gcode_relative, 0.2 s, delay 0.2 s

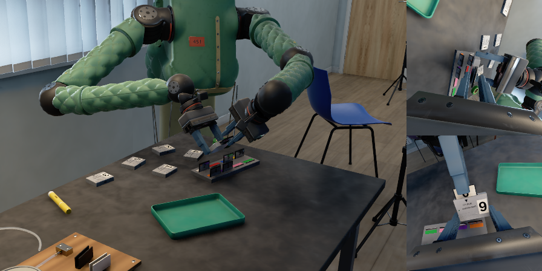R 867 -196 107, 61 35 -70, 50 -87 0, 64. L 906 -167 148, -62 -34 -71, -61 -36 70, 20. Camera 2129 -633 615, -90 29 -33, 29 96 3

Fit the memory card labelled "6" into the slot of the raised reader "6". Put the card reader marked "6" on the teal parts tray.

T1 G91 G1 X3.6 Y-3.0 Z-1.0 A-0.2 B0.7 C0.0 S53.8
T2 G91 G1 X7.5 Y13.0 Z8.7 A1.1 B-2.4 C-0.1 S20.3
